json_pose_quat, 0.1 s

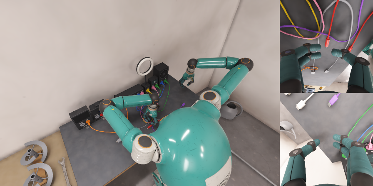R 376 -403 144, 12 -6 -99, 42 91 0, 34, tips 0 -26 146, 12 25 146, -12 25 147. L 306 21 55, -3 18 -98, -99 -15 0, 24, tips 0 21 129, 12 -20 131, -12 -20 130. Base. Camera -175 375 994, 60 -36 -72, -56 -82 -6
{"right": {"position": [0.376, -0.403, 0.144], "rotation": [0.067, 0.216, 0.974, -0.014], "gripper": 0.034, "thumb": [0.000, -0.026, 0.146], "index": [0.012, 0.025, 0.146], "middle": [-0.012, 0.025, 0.147]}, "left": {"position": [0.306, 0.021, 0.055], "rotation": [0.058, -0.757, 0.648, 0.071], "gripper": 0.024, "thumb": [0.000, 0.021, 0.129], "index": [0.012, -0.020, 0.131], "middle": [-0.012, -0.020, 0.130]}, "base": [0.000, 0.000, 0.000]}

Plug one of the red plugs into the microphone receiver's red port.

{"right": {"index": [0.012, 0.024, 0.147]}, "left": {"position": [0.305, 0.022, 0.033], "rotation": [0.061, -0.733, 0.673, 0.069]}}
